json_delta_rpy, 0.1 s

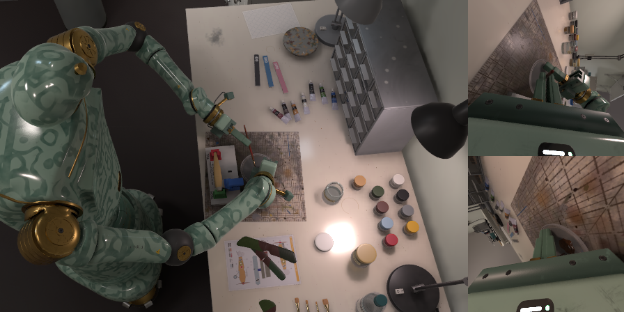R 612 79 17, 27 69 -67, -24 -63 -74, 0. L 537 148 64, 75 -48 -45, 14 -55 82, 4. Base. Camera 421 -522 1354, 5 43 -90, 100 -6 3

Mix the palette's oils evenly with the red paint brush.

{"left": {"position": {"x": 6.2, "y": -6.5, "z": 0.5}, "grip": 0.00}}
